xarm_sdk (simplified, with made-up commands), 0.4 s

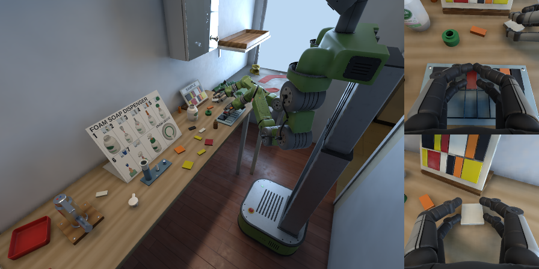R 677 -232 27, 74 41 -53, 49 -87 0, 31, tips 18 -25 145, 18 22 145, -18 30 146, -18 -29 146. L 508 -97 38, 69 0 -72, 0 -100 0, 0, tips 18 9 144, 18 -5 142, -18 -16 146, -18 17 146. Base. Camera 43 888 712, 44 -64 -63, -83 -55 -2
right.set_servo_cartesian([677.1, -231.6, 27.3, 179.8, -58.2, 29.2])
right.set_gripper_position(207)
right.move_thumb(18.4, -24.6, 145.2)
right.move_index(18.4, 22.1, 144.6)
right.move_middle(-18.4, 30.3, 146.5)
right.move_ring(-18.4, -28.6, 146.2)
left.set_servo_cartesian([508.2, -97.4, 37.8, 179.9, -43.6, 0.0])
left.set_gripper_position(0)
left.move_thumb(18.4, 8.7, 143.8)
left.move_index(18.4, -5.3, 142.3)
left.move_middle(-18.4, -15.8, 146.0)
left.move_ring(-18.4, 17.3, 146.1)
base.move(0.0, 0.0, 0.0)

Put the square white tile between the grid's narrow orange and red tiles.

right.set_servo_cartesian([676.5, -231.4, 25.3, 180.1, -58.0, 28.9])
right.set_gripper_position(147)
right.move_thumb(18.4, -21.7, 144.5)
right.move_index(18.4, 17.5, 143.8)
right.move_middle(-18.4, 17.1, 143.7)
right.move_ring(-18.4, -17.2, 143.8)
left.set_servo_cartesian([508.8, -96.9, 37.6, 179.8, -43.6, 0.1])
left.set_gripper_position(62)
left.move_thumb(18.4, 16.2, 145.8)
left.move_index(18.4, -14.3, 145.4)
left.move_middle(-18.4, -14.8, 145.0)
left.move_ring(-18.4, 14.3, 145.1)
base.move(0.0, 0.1, 0.0)
